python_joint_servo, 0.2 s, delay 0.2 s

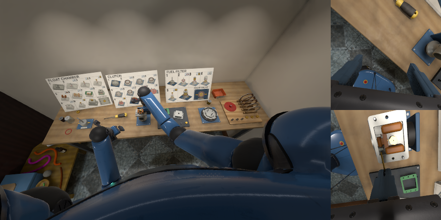R joints -26 30 76 0 -107 123, 552 18 149, 0 0 -100, 99 -12 0, 2. L joints 6 -12 132 0 -99 -160, 418 250 174, 37 4 -93, 40 -91 13, 94. Torso joints 791. Base. Camera 98 -14 864, 53 -11 -84, -21 -98 0
right.servo_j([-0.459, 0.520, 1.335, 0.000, -1.859, 2.153])
right.gripper.move(0.002)
left.servo_j([0.101, -0.202, 2.303, 0.001, -1.719, -2.800])
left.gripper.move(0.094)
torso.move(0.791)
base.move(0.000, 0.000, 0.000)

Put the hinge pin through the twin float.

right.servo_j([-0.461, 0.523, 1.328, 0.000, -1.856, 2.156])
right.gripper.move(0.000)
base.move(0.000, 0.000, -0.001)
